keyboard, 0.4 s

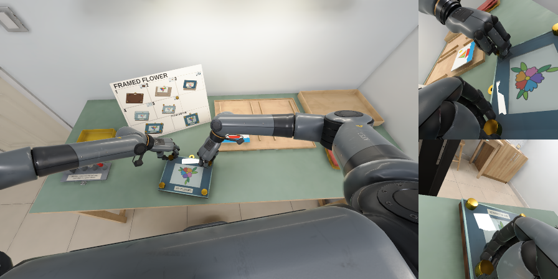R 0 670 308, 0 100 0, -72 0 -69, 15, tips 15 30 123, 25 62 124, 6 60 124, -14 43 56. L -184 667 336, 0 100 0, -92 0 -38, 18, tips 17 -31 123, 25 -66 124, 6 -64 123, -13 -41 63. Base. Head -9 57. Camera 1469, 0 84 54, 100 0 0

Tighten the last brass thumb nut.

R> x15 thumb 1 0 -1 index 0 -1 -1 L> f1 w1 e8 x16 thumb 0 -4 0 index -1 3 0 middle 0 4 -1
